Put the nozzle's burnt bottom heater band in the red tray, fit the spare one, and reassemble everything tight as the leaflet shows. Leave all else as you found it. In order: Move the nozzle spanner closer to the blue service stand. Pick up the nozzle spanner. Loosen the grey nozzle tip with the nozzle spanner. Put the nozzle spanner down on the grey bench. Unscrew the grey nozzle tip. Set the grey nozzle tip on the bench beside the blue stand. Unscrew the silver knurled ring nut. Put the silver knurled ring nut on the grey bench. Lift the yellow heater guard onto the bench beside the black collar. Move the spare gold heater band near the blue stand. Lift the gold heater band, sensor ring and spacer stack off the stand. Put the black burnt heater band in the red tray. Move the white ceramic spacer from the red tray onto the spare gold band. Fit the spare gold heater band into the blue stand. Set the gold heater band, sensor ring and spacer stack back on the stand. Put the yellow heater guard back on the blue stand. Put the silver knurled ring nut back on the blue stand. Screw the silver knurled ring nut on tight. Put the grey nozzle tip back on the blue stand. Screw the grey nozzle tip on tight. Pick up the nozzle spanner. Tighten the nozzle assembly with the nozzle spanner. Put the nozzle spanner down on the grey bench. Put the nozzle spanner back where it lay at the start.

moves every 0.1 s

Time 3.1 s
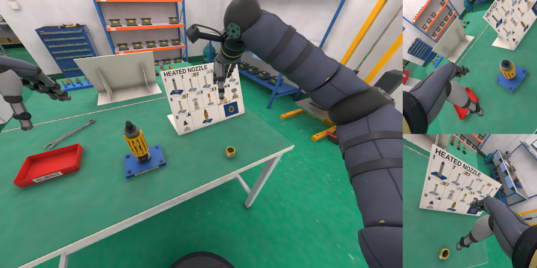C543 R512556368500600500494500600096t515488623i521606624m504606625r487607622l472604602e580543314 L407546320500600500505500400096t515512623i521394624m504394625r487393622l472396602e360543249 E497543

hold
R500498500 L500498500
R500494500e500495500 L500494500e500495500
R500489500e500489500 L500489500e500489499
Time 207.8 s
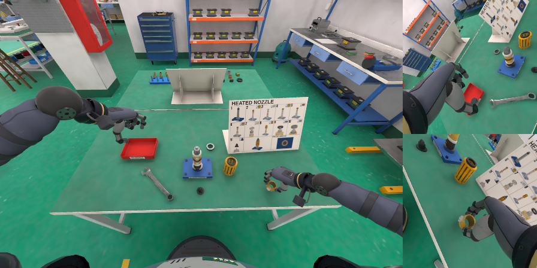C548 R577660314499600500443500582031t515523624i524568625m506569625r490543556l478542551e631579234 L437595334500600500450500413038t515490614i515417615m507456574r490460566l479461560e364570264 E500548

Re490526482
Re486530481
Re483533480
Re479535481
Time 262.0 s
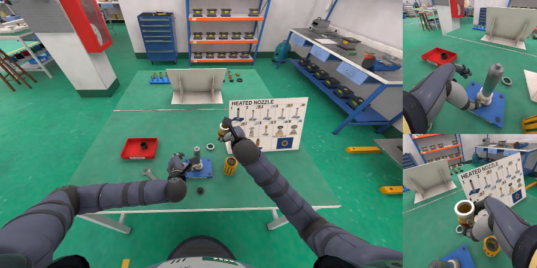C548 R520619352451573548569499572030t515523624i523569625m506568625r490543556l478541551e579626265 L479644334542578546567507426077t515499625i524407626m506407625r490459567l479461560e397608281 E500548

R471497488498502498500e476504510 L479475501498517510500
R472496487499502498500e475504509 L479475501498517510500
R472497487499501498500e474504508 L479475500498517510500
R471497488499501498500e474502507 L479474500498517510500
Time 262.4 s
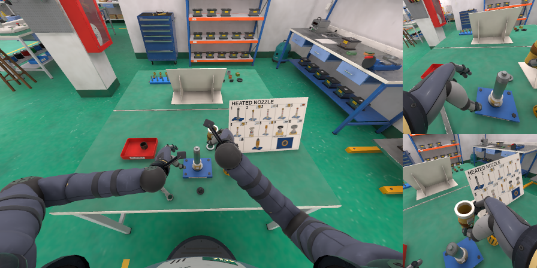C548 R507618347454575548571498570030t514523624i523569625m506568625r490543556l478541551e568627269 L470634334539586533545513412081t515501625i524406626m506406625r490459567l479461560e384593280 E500548

R471496489499501498500 L480474501498517509500
R472496488499501498500 L480475501498517509500
R474498488 L480475501498517510500
R480501491499500499500t504528492 L480475500498517510500
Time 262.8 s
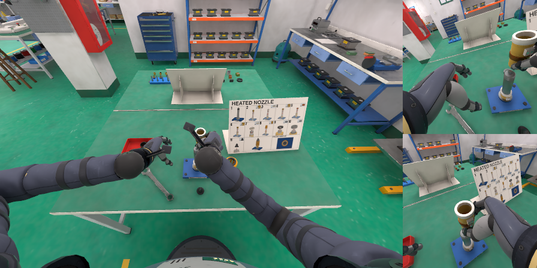C548 R496617342457577548572497569030t514523624i523569625m506568625r490543556l478541551e557628271 L461623334533592521519515403081t515501625i524406626m506406625r490459567l479461560e373578276 E500548

R489505495 L480475500497517510500
R496504498 L480475500497517510500
L480475501498517510500
R500499499 L480475501498517510500
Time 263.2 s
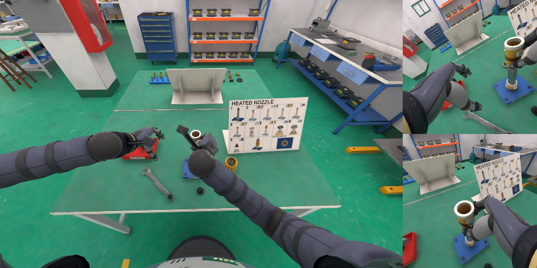C548 R492618341457577547572497569030t515523625i523569625m506568625r490543556l478541551e554628271 L452613334523597511493513401081t515501625i524406626m506406625r490459567l479461560e366566269 E500548

L480475500498517510500
L480475500498517510500
R500499500500501500500 L481476500498517510500
L482478500498516509500
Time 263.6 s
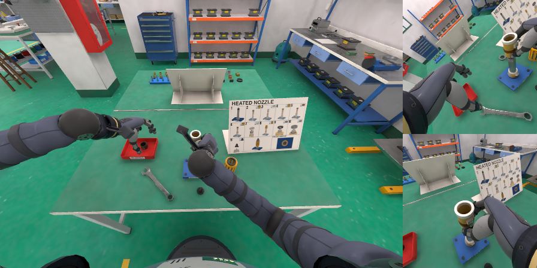C548 R492618341458577547572497569030t515523625i523569625m506568625r490543556l478541551e554628271 L443603334510599504467507406081t515501625i524406626m506406625r490459567l479461560e363559264 E500548

L484480500498514508500
Rt505528491 L487485500498511507500
L491489500499508505500
L496494499
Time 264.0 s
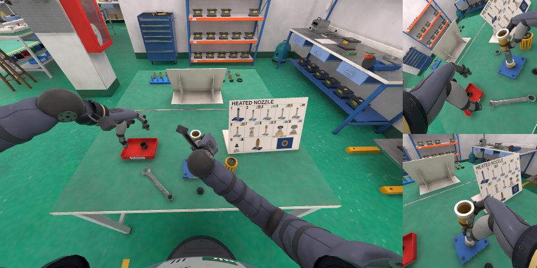C548 R492618341458577547572497569030t516523625i523569625m506568625r490543556l478541551e554628271 L437596334501600501451501413081t515501625i524406626m506406625r490459567l479461560e362556262 E500548

R501500499 L499498499499501501500
hold
hold
R500499500
hold
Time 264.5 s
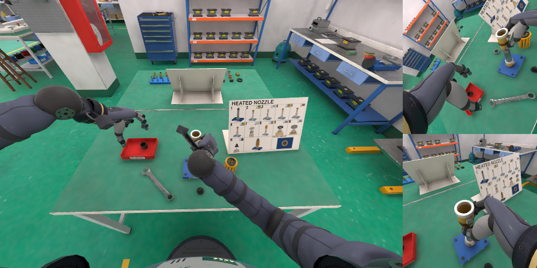C548 R492619341458577547572497569030t516523624i523569625m506568625r490543556l478541551e554628270 L437595334500600500450500413081t515501625i524406626m506406625r490459567l479461560e362556262 E500548

hold
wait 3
R501502499500499500500
R501506499e507501499
R501508499499499501500
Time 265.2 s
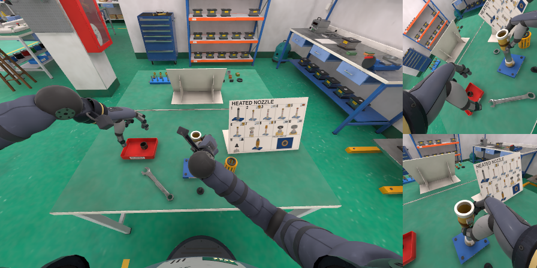C548 R492620340457577547572498570030t516523624i523569625m506568625r490543556l478541551e555628270 L437595334500600500450500413081t515501625i524406626m506406625r490459567l479461560e362556263 E500548

R501507500
R501507500
R501508500
R500508500t502528491i498485496
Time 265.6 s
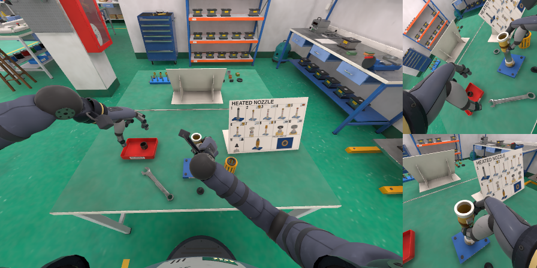C548 R493624341456577546572499570030t516523625i523569625m506568625r490543556l478541551e557629269 L437595334500600500450500413081t515501625i524406626m506406625r490459567l479461560e362556263 E500548

R500508499
R500509499
R501511500
R501512500
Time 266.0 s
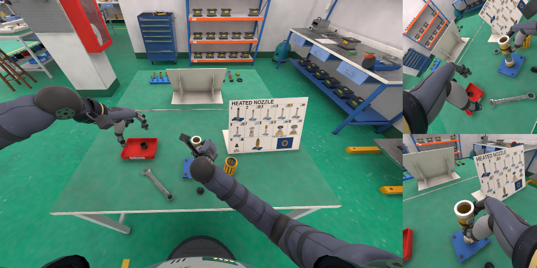C548 R493628341456577546572499570030t515523624i523569625m506568625r490543556l478541551e558630266 L437595334500600500450500413081t515501625i524406626m506406625r490459567l479461560e362556262 E500548

R501513500
R501514499e506501496
R500515499
R500515500
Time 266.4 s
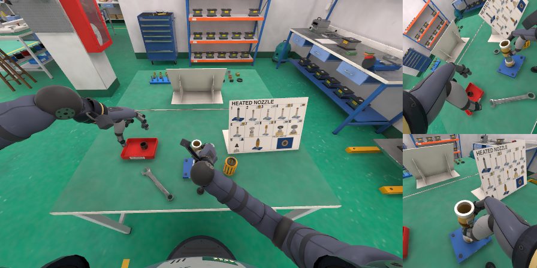C548 R493635340457578546572499570030t515523624i523569625m506568625r490543556l478541551e560631264 L437595334500600500450500413081t515501625i524406626m506406625r490459567l479461560e362556262 E500548

R500514500
R501514499
R501517499
R500520500
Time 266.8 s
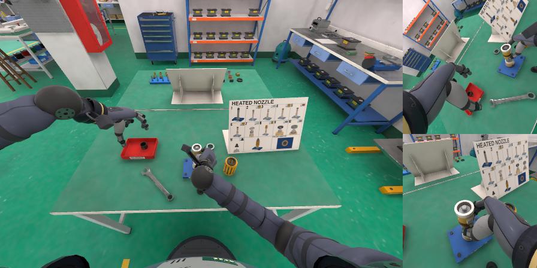C548 R493642341457577546572499570030t515523624i523569625m506568625r490543556l478541551e561631261 L437595334500600500450500413081t515501625i524406626m506406625r490459567l479461560e362556262 E500548

R500521500e505501496
R501516499
R501511499
R500509500
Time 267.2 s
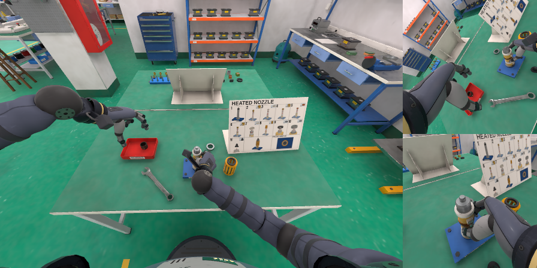C548 R493648340456577546572499570030t515523624i523569625m506568625r490543556l478541551e562632260 L437595334500600500450500413081t515501625i524406626m506406625r490459567l479461560e362556262 E500548

R500508500
R500504499
R501501499
hold
hold
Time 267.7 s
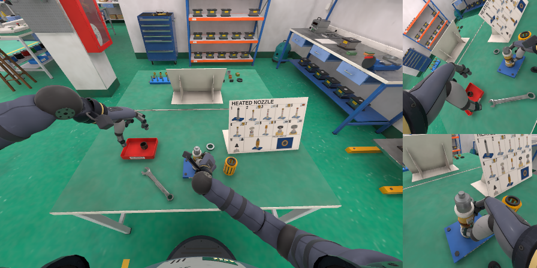C548 R493650341456577546572499570030t515523624i523569625m506568625r490543556l478541551e562632259 L437595334500600500450500413081t515501625i524406626m506406625r490459567l479461560e362556263 E500548

Rt502521494i499488497m500492497
Rt501507499i500496499m500497499
Rt500499500i500501500m500501500
Rt500498500i499502500m500502500
Rt500497500i499503500m500503500
Rt500496500i500504500m500504500
Rt499490500i500511500m500511500r500500503l500500503
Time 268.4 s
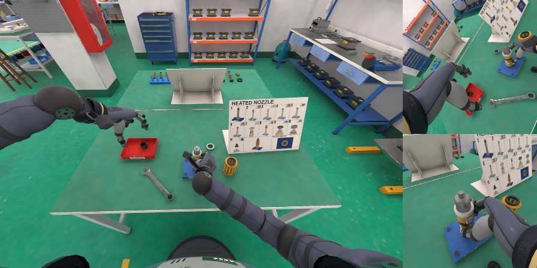C548 R493650340457577546572499570038t516519625i523573626m506572625r490543556l478541551e563632259 L437595334500600500450500413081t515501625i524406626m506406625r490459567l479461560e362556263 E500548

Rt499490500i500510500m500512500r500499504l500499503
Rt499493500i500507500r500498507l501498506
Rt500498500r500499504
Rr500500503l500500503
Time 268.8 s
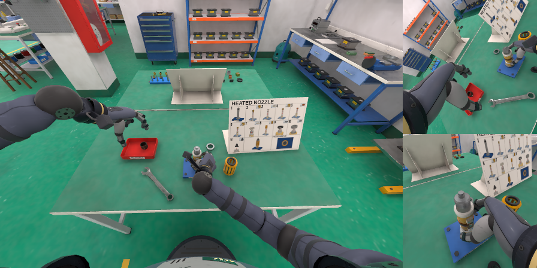C548 R493650340457577546572499570058t515510625i523583626m506583625r490541562l479539557e562632259 L437595334500600500450500413081t515501625i524406626m506406625r490459567l479461560e362556263 E500548

Rr500500502l500500502
Rr500499503
R500500500r500500502
Rr500500502l501500501
Rr500500501
hold
R501498499
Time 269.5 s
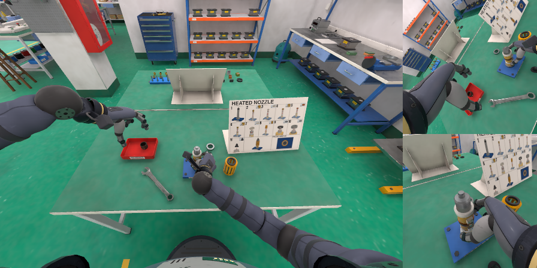C548 R493650340457577546572499570058t515510625i523583626m506583625r490540566l479539560e562632259 L437595334500600500450500413081t515501625i524406626m506406625r490459567l479461560e362556263 E500548

R506489494
R513479488500499499500
R516477487501495498500
R516481489501491497500t500496500i500505500m500504500e527494501
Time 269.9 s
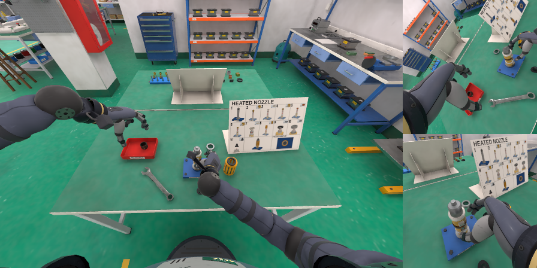C548 R498642336456578544568497573058t515510625i523583626m506584625r490540566l479539560e567632258 L437595334500600500450500413081t515501625i524406626m506406625r490459567l479461560e362556263 E500548

R515490495501487495500t500489500i500511500m500511500e532490505
R513496500502483493500e534488507
R511499503502482493500e535486507
R511500503502482493500e534484508
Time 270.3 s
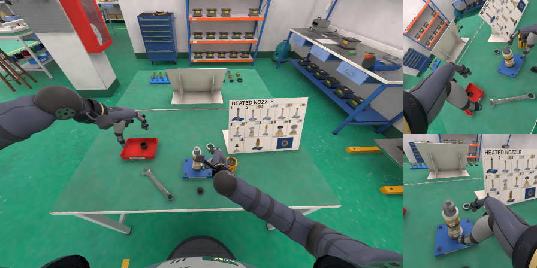C548 R503641335454581536548489587079t515500625i523594626m506594625r490540566l479539560e581627260 L437595334500600500450500413081t515501625i524406626m506406625r490459567l479461560e362556262 E500548

R511500502502481493500
R511500502501481493500
R511499502501482493500
R511499502502482493500
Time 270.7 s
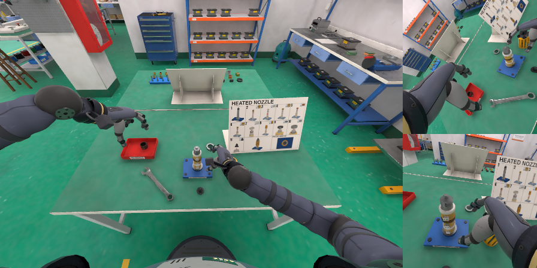C548 R508641336455586525521483596080t515499625i523594626m506594625r490540566l479539560e594619263 L437595334500600500450500413081t515501625i524406626m506406625r490459567l479461560e362556263 E500548

R511499502502482493500
R511499502502482493500
R511500502502482493500
R511500502501482493500e523471511
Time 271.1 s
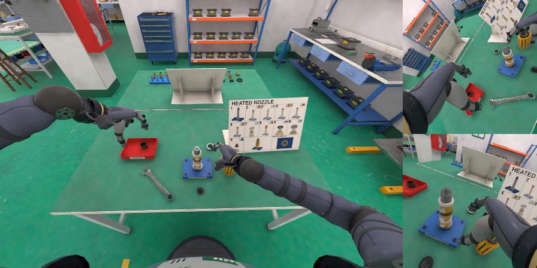C548 R512641336459590516493479598080t515499625i523594626m506594625r490540566l479539560e605609266 L437595334500600500450500413081t515501625i524406626m506406625r490459567l479461560e362556263 E500548

R511500502501482493500
R511499503502482493500
R511499502502482493500
R511499502501482493500
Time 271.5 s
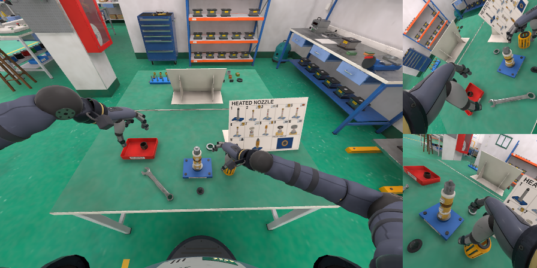C548 R517641337466594508465479591080t515499625i523594626m506594625r490540566l479539560e612598271 L437595334500600500450500413081t515501625i524406626m506406625r490459567l479461560e362556263 E500548

R510500502501481493500
R510500502502481493500
R510499502502482493500
R510499502502482493500
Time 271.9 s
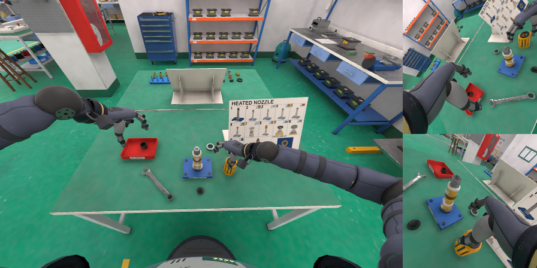C548 R522641338475597502440482578080t515499625i523594626m506594625r490540566l479539560e616587276 L437595334500600500450500413081t515501625i524406626m506406625r490459567l479461560e362556262 E500548

R510500501501482493500
R510500501501482493500
R510500501502481493500
R510500501502481493500
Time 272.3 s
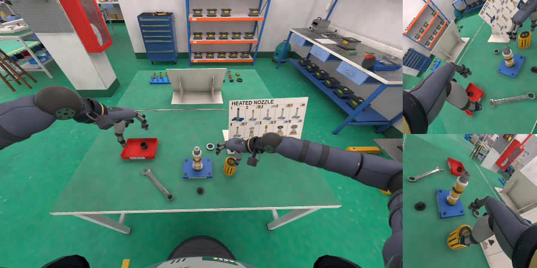C548 R527641338485599499420488558080t515499625i523594626m506594625r490540566l479539560e617578280 L437595334500600500450500413081t515501625i524406626m506406625r490459567l479461560e362556263 E500548

R510500501502482493500
R510500501502482492500
R509500500501483493500
R507499500501484494500
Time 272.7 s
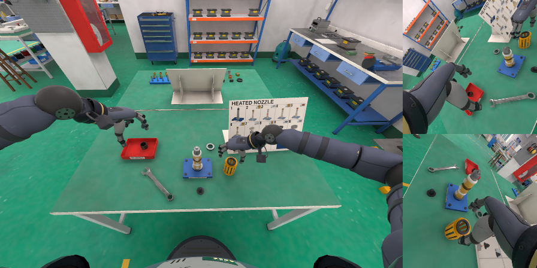C548 R531641338495600499407496536080t515499625i523594626m506594625r490540566l479539560e616576283 L437595334500600500450500413081t515501625i524406626m506406625r490459567l479461560e362556263 E500548

R506500501501488495500
R505500501501492497500
R502500500500496498500
hold
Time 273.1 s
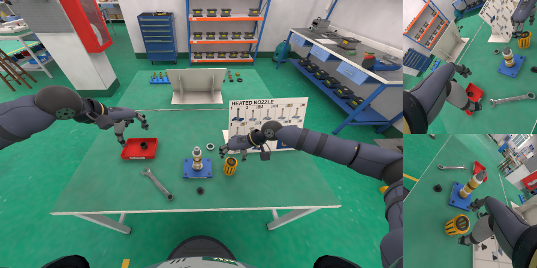C548 R533641339500600500403500526080t515499625i523594626m506594625r490540566l479539560e615575284 L437595334500600500450500413081t515501625i524406626m506406625r490459567l479461560e362556263 E500548

R500500500500500500500
hold
hold
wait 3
R500508499t500502500i500499500m500498500e498501502
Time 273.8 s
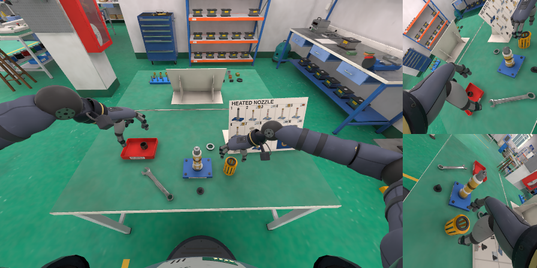C548 R533642339499600500403499526080t515499625i523594626m506594625r490540566l479539560e615575284 L437595334500600500450500413081t515501625i524406626m506406625r490459567l479461560e362556263 E500548

R500516499t500511501i500495501m500494500r500500498l500500498e497504502
R500518499t500503500i500499500m500498500r500500499l500499500e497506501
R500516500t500513500i500493500m500493500r500500498l500500499
R501514500t500495499i500502499m500502500r500500501l500500501
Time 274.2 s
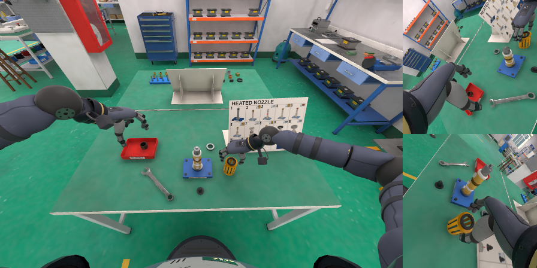C548 R533649339499600500403499526064t515509625i523588626m506588625r490540565l479539559e614577285 L437595334500600500450500413081t515501625i524406626m506406625r490459567l479461560e362556263 E500548

R500512499 L500500500
R500507500
Rt500497500
hold
Rt500505500i500495500m500496500
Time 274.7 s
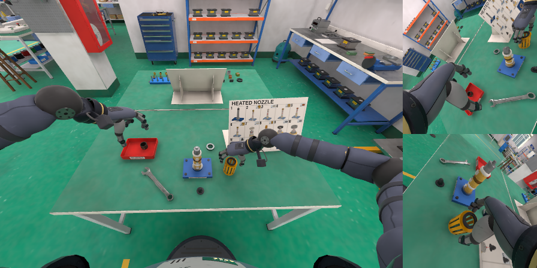C548 R533651339499600500403499526076t515501625i523592625m506592625r490540566l479539559e613579285 L437595334500600500450500413081t515501625i524406626m506406625r490459567l479461560e362556263 E500548

Rt500511500i500487500m500488500
Rt500511500i500487500m500488500
Rt500511500i500488500m500488500
Rt500510500i500499500m500488500
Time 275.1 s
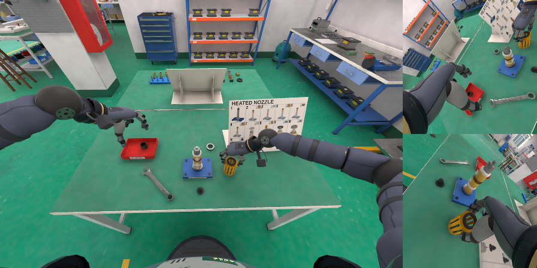C548 R533651339499600500403499526054t515511625i524580625m506580625r490540566l479539559e613579285 L437595334500600500450500413081t515501625i524406626m506406625r490459567l479461560e362556263 E500548

Rt500504500i500498500m500498500
Rt501516498i499493499m500495498r500500497l500500498
Rt502527495i499487498m500490496
Rt502528494i499486498m500487496r500500497l501500497
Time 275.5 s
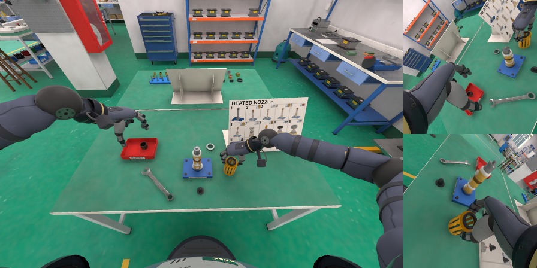C548 R533651339499600500403499526051t515513625i524579625m506579625r490540563l479539558e613579285 L437595334500600500450500413081t515501625i524406626m506406625r490459567l479461560e362556263 E500548

R500497500t502530494i499483498m499484496r500500497
R499493500i498483497l501501498
R499487500r500500497l500500498
R500484500t502530493m500485496l500500498
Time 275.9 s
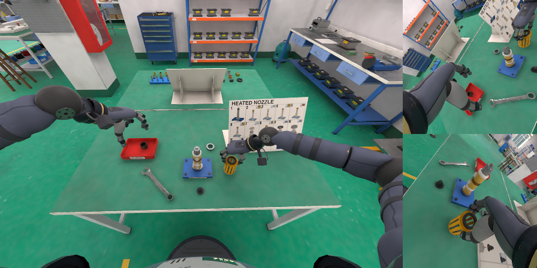C548 R533649338499600500403499526051t515513625i523578625m506578625r491540561l479540555e614578285 L437595334500600500450500413081t515501625i524406626m506406625r490459567l479461560e362556263 E500548

R501488500r499500497l500500498
hold
Rr500501498l500501498
hold
R499497500
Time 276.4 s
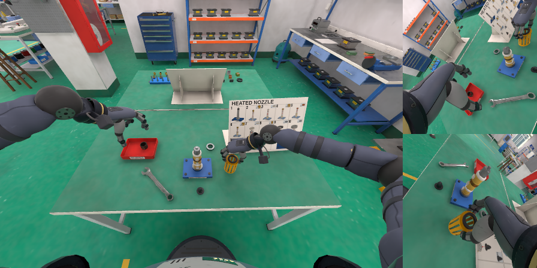C548 R533646338499600500403499526051t515513624i523578625m506578625r490541557l479540552e614577284 L437595334500600500450500413081t515501625i524406626m506406625r490459567l479461560e362556263 E500548

R499485500r499501499l500501499
R500471500
R500460500
R500455499r500501499e505479501
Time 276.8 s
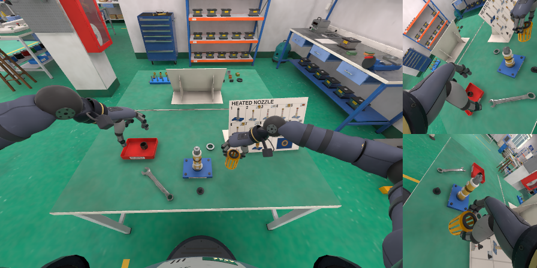C548 R533633339499600500403499526051t515513624i523578625m506578625r490542557l478541551e616573284 L437595334500600500450500413081t515501625i524406626m506406625r490459567l479461560e362556263 E500548

R500453500
R500453500
R500453500499500500500
R498454500
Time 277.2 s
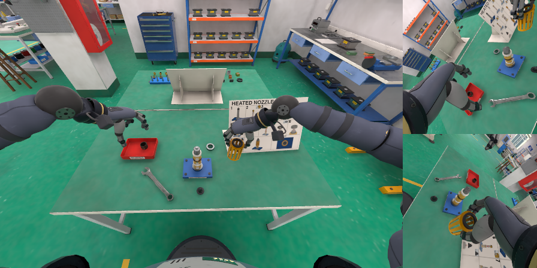C548 R533613339499600500403499526051t515513624i523578625m506578625r490542556l478541551e618565284 L437595334500600500450500413081t515501625i524406626m506406625r490459567l479461560e362556263 E500548

R493460500
R486467501e493485511
R477476502499500500500
R468483503
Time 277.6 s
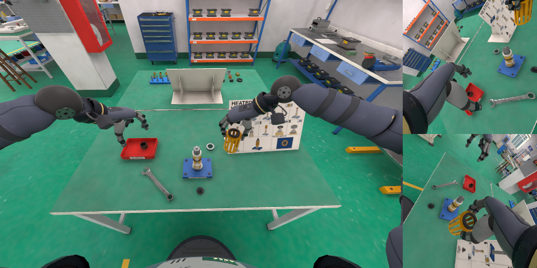C548 R525600339499600499403500526051t515513624i523578625m506578625r490542556l478541551e615559289 L437595334500600500450500413081t515501625i524406626m506406625r490459567l479461560e362556263 E500548

R460492503499500500500
R455497503499500500500
R454500503499500500500
R454500503e467496525
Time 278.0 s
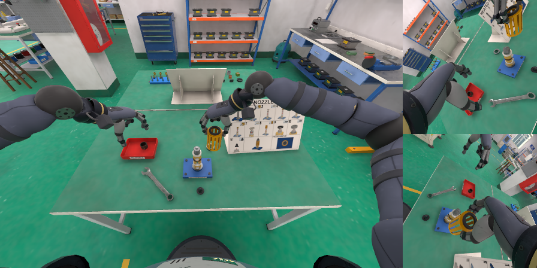C548 R507599340500600497403500526051t515513624i523578625m506578625r490542556l478541551e603558300 L437595334500600500450500413081t515501625i524406626m506406625r490459567l479461560e362556263 E500548

R455499503499500501500e466494523
R459500503 Le499496500
R473505501
R487509500
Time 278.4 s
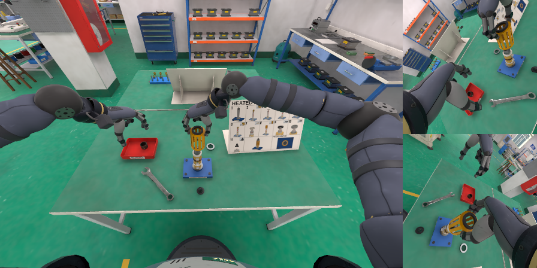C548 R492600341499600496403500526050t515513624i523578625m506578625r490542556l478541551e590557308 L437595334500600500450500413081t515501625i524406626m506406625r490459567l479461560e363554262 E500548

R497507500
R501503500
hold
Rt501530493r500501500
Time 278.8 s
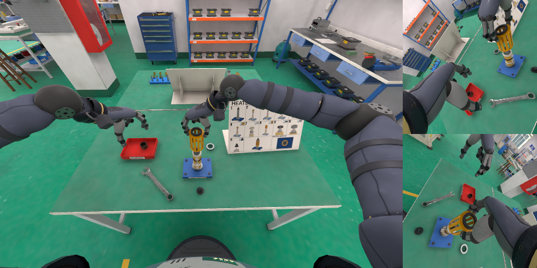C548 R492602342499600496403500526051t515513624i523578625m506578625r490542556l478541551e589558308 L437595334500600500450500413081t515501625i524406626m506406625r490459567l479461560e362554262 E500548

hold
hold
hold
hold
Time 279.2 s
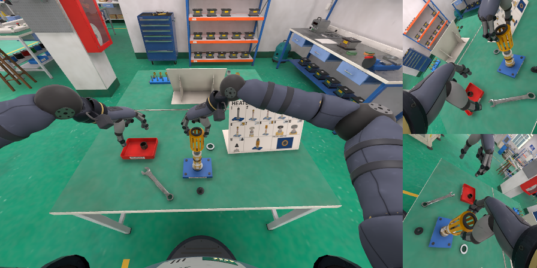C548 R492602342499600496403500526050t514513624i523578625m506578625r490543556l478541551e589558308 L437595334500600500450500413081t515501625i524406626m506406625r490459567l479461560e362554262 E500548

hold
hold
R499504499499500500500
R499510499498500501500
R499517499
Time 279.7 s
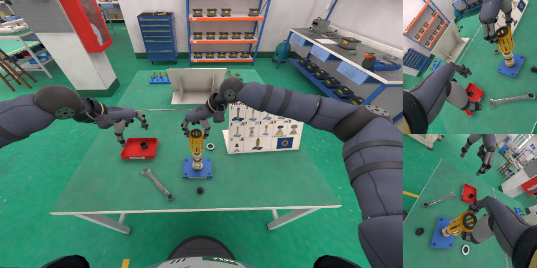C548 R491605341498600494403499526050t514513624i523578625m506578625r490543556l478541551e589560308 L437595334500600500450500413081t515501625i524406626m506406625r490459567l479461560e362554262 E500548

R500521500
R500524499
R500523500
R500520500
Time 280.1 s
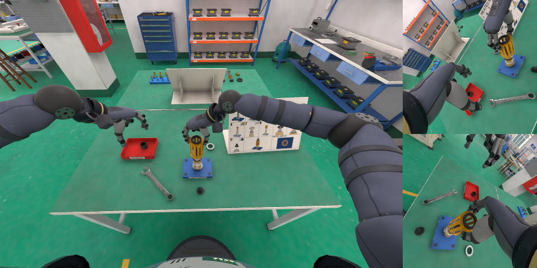C548 R491615341498600494403499526050t514513624i523578625m506578625r490543556l478541551e589565308 L437595334500600500450500413081t515501625i524406626m506406625r490459567l479461560e362554262 E500548

R500516500
R500513499
R500512499
R500513500
